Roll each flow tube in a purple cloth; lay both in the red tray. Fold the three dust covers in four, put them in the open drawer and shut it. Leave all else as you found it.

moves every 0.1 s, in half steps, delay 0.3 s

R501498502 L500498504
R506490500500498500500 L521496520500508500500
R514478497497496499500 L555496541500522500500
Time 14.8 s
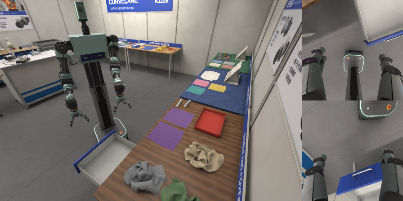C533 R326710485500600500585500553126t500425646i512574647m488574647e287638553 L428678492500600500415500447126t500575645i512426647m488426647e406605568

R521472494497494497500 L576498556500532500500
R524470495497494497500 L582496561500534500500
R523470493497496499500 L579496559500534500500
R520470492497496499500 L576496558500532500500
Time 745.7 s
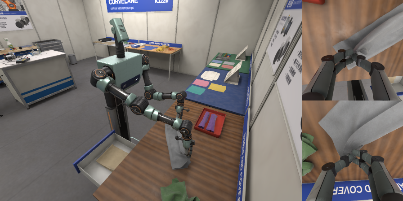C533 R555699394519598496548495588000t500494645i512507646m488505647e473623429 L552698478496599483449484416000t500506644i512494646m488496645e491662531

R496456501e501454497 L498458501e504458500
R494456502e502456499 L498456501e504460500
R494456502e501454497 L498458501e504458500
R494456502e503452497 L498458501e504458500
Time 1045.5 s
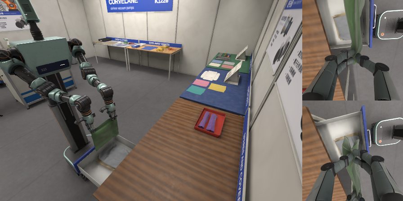C533 R390668420499600501426499567000t500493645i512507646m488508645e318606453 L418668450500600499426501567000t500514644i512499646m488498646e366599511

hold
hold
hold
hold
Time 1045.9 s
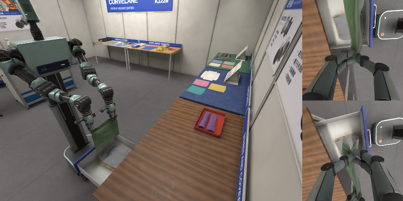C533 R390668420499600501426499567000t500493645i512507646m488508645e318606453 L418668450500600499426501567000t500514644i512499646m488498646e366599511

hold
R496502501 L497500503
R496512501e502510495 L497512503e506508498
R496526501e503526497 L497526503e504526499
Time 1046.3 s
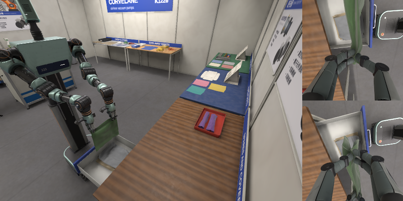C533 R390668420499600501426499567000t500493645i512507646m488508645e318606453 L418668450500600499426501567000t500514644i512499646m488498646e366599511

R496540501e502536495 L497540503e506534498
R499548503e504534494 L497546503e507530497
R498548501e504534494 L497548503e507530497
R496542501e504534494 L497542503e507532497
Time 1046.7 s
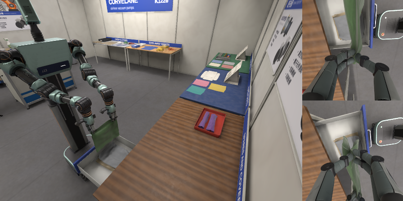C533 R390672420499600501426499567000t500493645i512507646m488508645e318609453 L418672450500600499426501567000t500514644i512499646m488498646e366603511

R496534501e503534497 L497532503e506532498
R497534503e503534497 L497534503e506532498
R497536503e505534496 L497536503e506534498
R496540501e504534494 L497538503e506534498
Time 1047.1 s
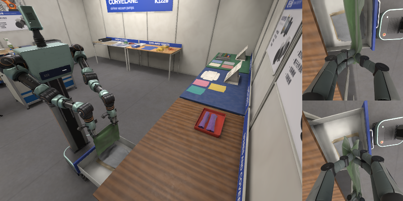C533 R390684420499600501426499567000t500493645i512507646m488508645e318620452 L418684450500600499426501567000t500514644i512499646m488498646e366613511

R498538501e504534494 L497536503e506534498
R498536501e502534495 L497536503e506534498
R496530501e503536497 L497530503e504536499
R496520501e504532499 L497520503e502534499
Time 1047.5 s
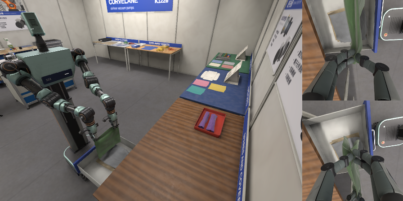C533 R390692420499600501426499567000t500493645i512507646m488508645e318627452 L418692450500600499426501567000t500514644i512499646m488498646e366620511

L497506503
hold
hold
hold
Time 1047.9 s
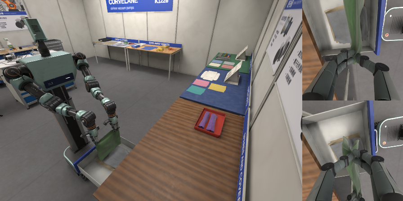C533 R390699420499600501426499567000t500493645i512507646m488508645e318636453 L418699450500600499426501567000t500514644i512499646m488498646e366629511

hold
hold
hold
hold
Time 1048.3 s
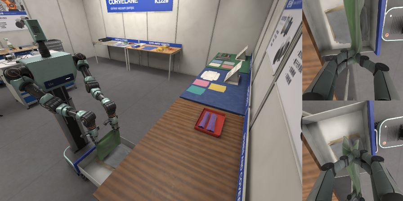C533 R390699420499600501426499567000t500493645i512507646m488508645e318636453 L418699450500600499426501567000t500514644i512499646m488498646e366630511

hold
hold
hold
hold
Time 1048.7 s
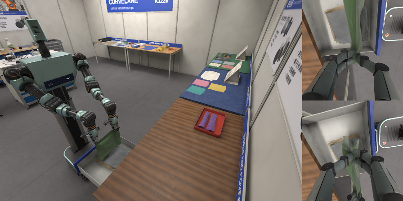C533 R390699420499600501426499567000t500493645i512507646m488508645e318636453 L418699450500600499426501567000t500514644i512499646m488498646e366630511

hold
R509498495496500491500 L506496498492496497500
R518498485495500483500 L515496490484494491500
R521498481494500479500 L519498488479494491500
R522496481494500479500 L519498488479494491500
R523498482494498479500 L519496488481492490500
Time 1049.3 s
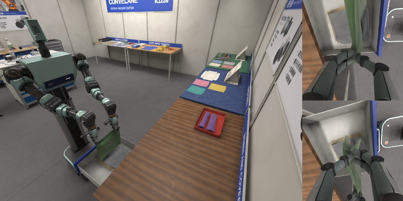C533 R392699418504600499426503567000t500493645i512507646m488508645e317637453 L419699449502600495424505565000t500514644i512499646m488498646e366631511

R525496482493498477500 L519498488481492490500
R523498482493500477500 L521498488479492491500
R522498481494500479500 L519498488480492493500
R522498481494500479500 L518496486479494491500
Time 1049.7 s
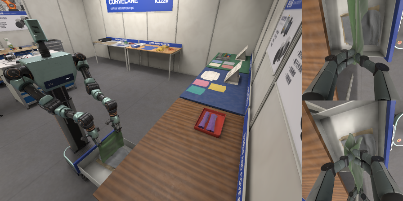C533 R398699414519598495427518566000t500493645i512507646m488508645e315640452 L424699446510598481422520559000t500514644i512499646m488498646e364636515

R522500481492500480500 L518498486481494490500
R523500482492502480500 L521500488482494488500
R525500482492502480500 L521502488484494487500
R525502482490504480500 L521502488486496486500
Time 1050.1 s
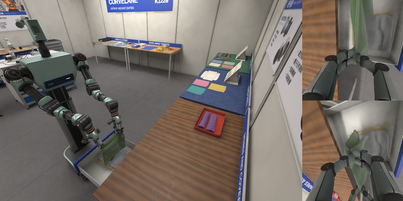C533 R404699409535593490431532565000t500493645i512507646m488508645e312642452 L429699442517593467421533551000t500514644i512499646m488498646e362640518

R525502482490504480500 L520500486486496486500
R526502484489504478500 L518502486486496486500
R525502482489504478500 L519502488486496486500
R525502482490504480500 L521502488485496484500
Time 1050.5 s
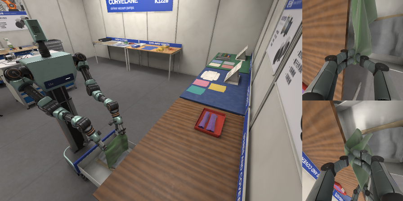C533 R410699405548586483438547564000t500493645i512507646m488508645e311643452 L434699438528586458423546544000t500514644i512499646m488498646e362642519

R525500482490504480500 L520502486485494484500
R525500482490504480500 L520502486486494486500
R523502482490504480500 L518500486486496486500
R513500490 L510498494
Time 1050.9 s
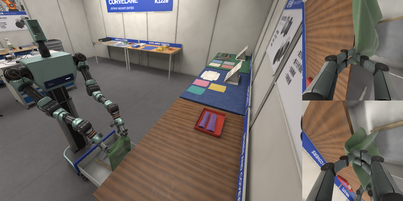C533 R417700400560576476448560561000t500493645i512507646m488508645e311643451 L440700435538578450427558536000t500514644i512499646m488498646e361643520

R502498499499500496500 L501498502497500497500
L497496503
hold
hold
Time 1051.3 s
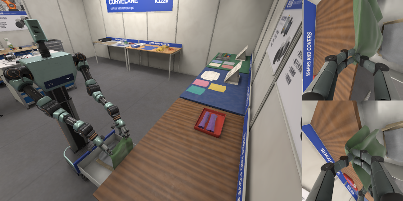C533 R421701397567568471456568559000t500493645i512507646m488508645e313640449 L443701432545571446431566529000t500514644i512499646m488498646e362642520

hold
L498498501
hold
hold
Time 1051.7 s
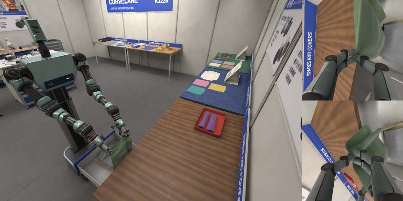C533 R421701397567568471456568559000t500493645i512507646m488508645e313641449 L443701432545571445431566529000t500514644i512499646m488498646e362642520

hold
hold
hold
hold
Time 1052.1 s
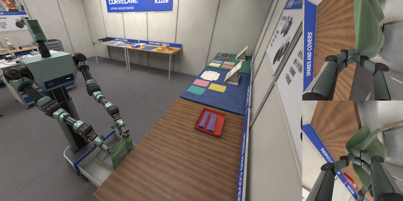C533 R421701397567568471456568559000t500493645i512507646m488508645e313641449 L443701432545571445431566529000t500514644i512499646m488498646e362642520

hold
hold
hold
hold
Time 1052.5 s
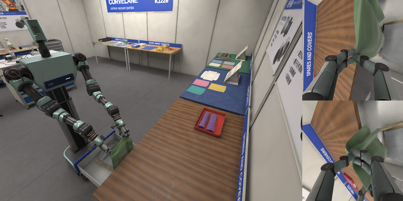C533 R421701397567568471456568559000t500493645i512507646m488508645e313641449 L443701432545571445431566529000t500514644i512499646m488498646e362642520

hold
hold
hold
hold
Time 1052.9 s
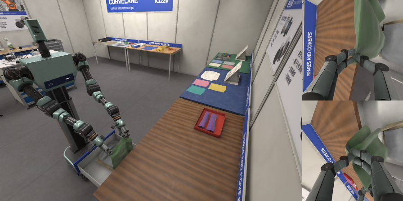C533 R421701397567568471456568559000t500493645i512507646m488508645e313641449 L443701432545571445431566529000t500514644i512499646m488498646e362642520

hold
hold
hold
hold
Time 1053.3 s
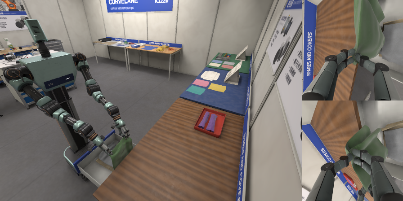C533 R421701397567568471456568559000t500493645i512507646m488508645e313641449 L443701432545571445431566529000t500514644i512499646m488498646e362642520

hold
hold
Re502506499 Le504504499
Re500516500 Le501512497
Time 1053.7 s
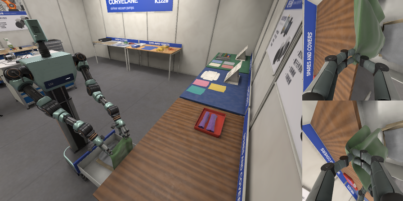C533 R421701397567568471456568559000t500493645i512507646m488508645e313641449 L443701432545571445431566529000t500514644i512499646m488498646e362642520

R496496501e499520503 L496496501e499518498
Re501522502 Le499520498
R498494501e501526502 Le499524498
Re501530502 Le499528498
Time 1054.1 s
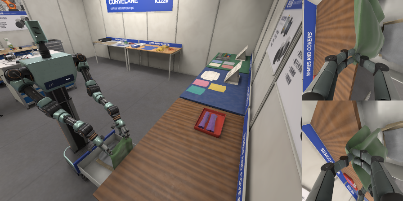C533 R421701397567568471456568559000t500493645i512507646m488508645e312643449 L443701432545571445431566529000t500514644i512499646m488498646e362644520

Re501532502 L499494503e499530498
Re501534502 Le501532497
Re503536501 Le500534496
Re503538501 Le500536496
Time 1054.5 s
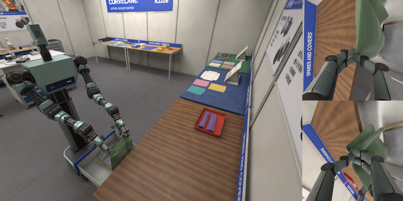C533 R421701397567568471456568559000t500493645i512507646m488508645e311649450 L443700432545571445431566529000t500514644i512499646m488498646e360650520

Re504538500 Le502536495
Re504536500 Le502534495
Re506536500 Le504534494
Re506536500 Le504534494
